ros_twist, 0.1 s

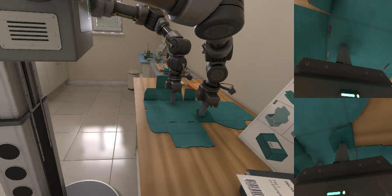R 595 8 33, 2 22 -98, -10 -97 -22, 0. L 515 173 15, 0 0 -100, -10 -99 0, 0. Base. Camera 211 -578 366, 20 90 -39, 98 -19 5

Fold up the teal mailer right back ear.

right_twist: {linear: {x: -0.006, y: -0.117, z: 0.159}, angular: {x: -0.56, y: 0.11, z: 0.00}}
right_gripper: {position: 0.000}
left_twist: {linear: {x: 0.000, y: 0.000, z: 0.000}, angular: {x: 0.00, y: 0.00, z: 0.00}}
left_gripper: {position: 0.000}
cmd_vel: {linear: {x: 0.000, y: 0.000}, angular: {z: 0.00}}
